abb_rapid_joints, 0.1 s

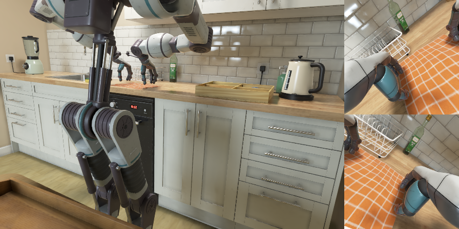R joints 83 -1 -93 84 35 -88 93, 656 273 954, 1 -1 -100, 100 -10 1, 58, tips 21 18 153, 30 97 155, 6 97 155. L joints 106 72 -120 93 74 -30 24, 692 516 954, 0 1 -100, -99 14 0, 58, tips 21 -19 153, 30 -97 154, 5 -97 155. Torso joints 552. Base. Camera -654 -606 1128, 86 45 -25, 47 -88 3
T_ROB_R: MoveAbsJ [82.7,-0.6,-92.5,84.5,34.8,-88.4,93.4], vmax, fine, tool0;
T_ROB_R: g_MoveTo 58.4;
T_ROB_R: Set_thumb [21.0,18.4,153.0];
T_ROB_R: Set_index [29.7,96.9,154.8];
T_ROB_R: Set_middle [5.6,97.5,154.5];
T_ROB_L: MoveAbsJ [105.9,72.4,-119.9,93.4,74.1,-29.8,23.7], vmax, fine, tool0;
T_ROB_L: g_MoveTo 58.0;
T_ROB_L: Set_thumb [21.5,-18.8,153.2];
T_ROB_L: Set_index [30.1,-97.4,154.5];
T_ROB_L: Set_middle [5.4,-96.9,154.6];
Set_torso [552.2];
Set_base [0.0,0.0,0.0];

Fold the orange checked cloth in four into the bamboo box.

T_ROB_R: MoveAbsJ [82.5,-0.6,-92.7,84.2,34.6,-88.2,93.4], vmax, fine, tool0;
T_ROB_R: g_MoveTo 58.5;
T_ROB_R: Set_thumb [21.3,18.8,153.8];
T_ROB_R: Set_index [29.7,97.0,154.8];
T_ROB_R: Set_middle [5.5,97.5,154.5];
T_ROB_L: MoveAbsJ [105.5,72.2,-119.9,93.2,73.9,-29.4,23.9], vmax, fine, tool0;
T_ROB_L: g_MoveTo 58.3;
T_ROB_L: Set_thumb [21.7,-18.9,153.2];
T_ROB_L: Set_index [30.1,-97.6,154.5];
T_ROB_L: Set_middle [5.5,-97.0,154.5];
Set_base [-0.1,0.0,0.0];
